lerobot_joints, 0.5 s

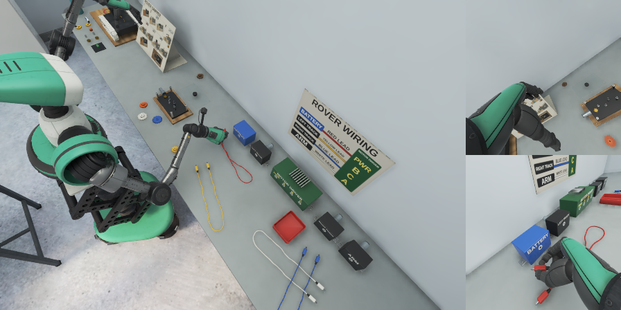R joints 33 27 -31 99 -6 -73 116, 636 -202 872, 62 34 -70, 42 -91 -6, 2, tips 16 34 125, 16 58 126, 7 44 66, -10 42 59, -21 41 54. L joints 95 67 -41 99 78 -105 25, 476 359 1234, 0 0 -100, -100 0 0, 96, tips 15 12 123, 21 -106 124, 4 -106 125, -13 -107 122, -28 -104 102. Torso joints 248. Base. Camera 195 -823 1911, 32 39 -86, 80 -60 3
{"right_j1.pos": 32.6, "right_j2.pos": 27.0, "right_j3.pos": -31.5, "right_j4.pos": 99.1, "right_j5.pos": -5.5, "right_j6.pos": -73.4, "right_j7.pos": 116.0, "right_grip.pos": 2, "right_thumb_x.pos": 15.7, "right_thumb_y.pos": 33.9, "right_thumb_z.pos": 124.8, "right_index_x.pos": 16.3, "right_index_y.pos": 57.9, "right_index_z.pos": 125.9, "right_middle_x.pos": 6.7, "right_middle_y.pos": 44.1, "right_middle_z.pos": 66.2, "right_ring_x.pos": -10.1, "right_ring_y.pos": 41.7, "right_ring_z.pos": 59.1, "right_little_x.pos": -21.3, "right_little_y.pos": 40.5, "right_little_z.pos": 53.5, "left_j1.pos": 95.4, "left_j2.pos": 66.7, "left_j3.pos": -40.8, "left_j4.pos": 99.5, "left_j5.pos": 77.8, "left_j6.pos": -104.9, "left_j7.pos": 25.0, "left_grip.pos": 100, "left_thumb_x.pos": 15.1, "left_thumb_y.pos": 12.0, "left_thumb_z.pos": 123.1, "left_index_x.pos": 21.1, "left_index_y.pos": -105.7, "left_index_z.pos": 124.2, "left_middle_x.pos": 4.0, "left_middle_y.pos": -106.2, "left_middle_z.pos": 125.3, "left_ring_x.pos": -12.5, "left_ring_y.pos": -106.9, "left_ring_z.pos": 121.5, "left_little_x.pos": -28.1, "left_little_y.pos": -104.4, "left_little_z.pos": 102.2, "t1.pos": 247.7, "forward.pos": 0.0, "left.pos": 0.0, "turn_left.pos": 0.0}

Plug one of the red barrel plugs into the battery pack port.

{"right_j1.pos": 32.2, "right_j2.pos": 22.3, "right_j3.pos": -28.3, "right_j4.pos": 101.0, "right_j5.pos": -11.8, "right_j6.pos": -90.8, "right_j7.pos": 127.7, "right_grip.pos": 0, "right_thumb_x.pos": 16.7, "right_thumb_y.pos": 48.1, "right_thumb_z.pos": 120.8, "right_index_x.pos": 18.5, "right_index_y.pos": 44.8, "right_index_z.pos": 120.8, "right_middle_x.pos": 6.7, "right_middle_y.pos": 44.8, "right_middle_z.pos": 64.0, "right_ring_x.pos": -10.0, "right_ring_y.pos": 42.9, "right_ring_z.pos": 56.4, "right_little_x.pos": -21.5, "right_little_y.pos": 42.1, "right_little_z.pos": 50.8, "left_j1.pos": 95.5, "left_j2.pos": 66.7, "left_j3.pos": -40.8, "left_j4.pos": 99.4, "left_j5.pos": 77.8, "left_j6.pos": -104.9, "left_j7.pos": 24.9, "left_grip.pos": 100, "left_thumb_x.pos": 15.1, "left_thumb_y.pos": 12.0, "left_thumb_z.pos": 123.1, "left_index_x.pos": 21.1, "left_index_y.pos": -105.7, "left_index_z.pos": 124.2, "left_middle_x.pos": 4.0, "left_middle_y.pos": -106.2, "left_middle_z.pos": 125.3, "left_ring_x.pos": -12.5, "left_ring_y.pos": -106.9, "left_ring_z.pos": 121.5, "left_little_x.pos": -28.1, "left_little_y.pos": -104.4, "left_little_z.pos": 102.2, "t1.pos": 247.4, "forward.pos": 0.0, "left.pos": 0.0, "turn_left.pos": 0.0}
